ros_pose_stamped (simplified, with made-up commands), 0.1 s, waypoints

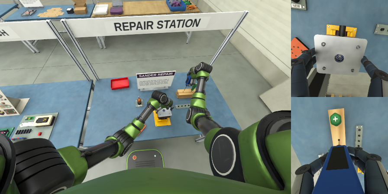R 677 -435 223, -1 2 -100, -100 -3 1, 35, tips 0 -27 144, 12 25 145, -12 25 146. L 450 -184 157, 0 2 -100, 5 -100 -2, 107, tips 0 62 146, 12 -62 147, -12 -62 147. Base. Head -4 58. Camera 104 -8 944, 53 -3 -85, -7 -100 0
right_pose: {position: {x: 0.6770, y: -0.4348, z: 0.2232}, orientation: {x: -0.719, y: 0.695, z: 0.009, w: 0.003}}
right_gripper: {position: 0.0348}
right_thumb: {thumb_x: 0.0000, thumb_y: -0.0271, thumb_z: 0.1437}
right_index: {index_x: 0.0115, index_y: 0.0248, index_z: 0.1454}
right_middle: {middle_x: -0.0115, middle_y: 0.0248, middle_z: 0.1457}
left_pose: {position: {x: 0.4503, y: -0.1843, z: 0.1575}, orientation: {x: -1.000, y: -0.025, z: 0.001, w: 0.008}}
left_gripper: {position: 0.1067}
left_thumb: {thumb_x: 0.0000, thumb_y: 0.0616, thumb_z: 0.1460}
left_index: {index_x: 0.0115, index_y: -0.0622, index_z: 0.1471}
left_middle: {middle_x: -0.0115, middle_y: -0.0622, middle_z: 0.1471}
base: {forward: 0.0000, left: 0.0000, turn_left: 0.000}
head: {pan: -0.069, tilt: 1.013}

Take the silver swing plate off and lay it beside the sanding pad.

right_pose: {position: {x: 0.6770, y: -0.4352, z: 0.2252}, orientation: {x: -0.719, y: 0.695, z: 0.008, w: 0.003}}
right_gripper: {position: 0.0207}
right_thumb: {thumb_x: 0.0000, thumb_y: 0.0143, thumb_z: 0.1210}
right_index: {index_x: 0.0115, index_y: -0.0079, index_z: 0.1307}
right_middle: {middle_x: -0.0115, middle_y: -0.0079, middle_z: 0.1308}
left_pose: {position: {x: 0.4506, y: -0.1843, z: 0.1606}, orientation: {x: -1.000, y: -0.024, z: 0.000, w: 0.008}}
left_gripper: {position: 0.0918}
left_thumb: {thumb_x: 0.0000, thumb_y: 0.0102, thumb_z: 0.1406}
left_index: {index_x: 0.0115, index_y: -0.0192, index_z: 0.1452}
left_middle: {middle_x: -0.0115, middle_y: -0.0182, middle_z: 0.1451}
base: {forward: 0.0000, left: -0.0003, turn_left: -0.001}
head: {pan: -0.080, tilt: 1.016}
